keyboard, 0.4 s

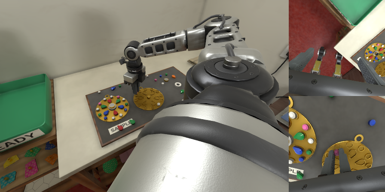R -41 421 459, 0 100 -1, 50 0 87, 12. L -359 164 141, 0 100 0, 50 0 87, 110. Base. Head -60 45. Camera 1253, 0 71 71, 100 0 0

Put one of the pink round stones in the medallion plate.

R> a1 f3 w1 x11
